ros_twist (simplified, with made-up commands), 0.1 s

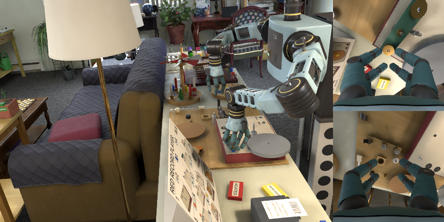R 340 -199 182, 0 0 -100, -35 94 0, 45, tips 18 -30 131, 19 31 131, -19 30 131, -19 -31 131. L 311 210 97, 0 0 -100, -83 -56 0, 26, tips 19 21 130, 19 -21 131, -19 -10 128, -19 10 128. Base. Camera 514 1294 772, 5 -91 -42, -100 -2 -10

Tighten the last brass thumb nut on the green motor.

right_twist: {linear: {x: 0.000, y: 0.000, z: 0.000}, angular: {x: 0.00, y: 0.00, z: 0.00}}
right_gripper: {position: 0.045}
right_thumb: {thumb_x: 0.000, thumb_y: 0.000, thumb_z: 0.000}
right_index: {index_x: 0.000, index_y: 0.000, index_z: 0.000}
right_middle: {middle_x: 0.000, middle_y: 0.000, middle_z: 0.000}
right_ring: {ring_x: 0.000, ring_y: 0.000, ring_z: 0.000}
left_twist: {linear: {x: -0.016, y: -0.035, z: 0.008}, angular: {x: 0.00, y: 0.02, z: 2.13}}
left_gripper: {position: 0.025}
left_thumb: {thumb_x: 0.000, thumb_y: 0.010, thumb_z: 0.008}
left_index: {index_x: 0.000, index_y: 0.000, index_z: 0.000}
left_middle: {middle_x: 0.000, middle_y: -0.024, middle_z: 0.000}
left_ring: {ring_x: 0.000, ring_y: 0.017, ring_z: 0.000}
cmd_vel: {linear: {x: 0.000, y: 0.000}, angular: {z: 0.00}}
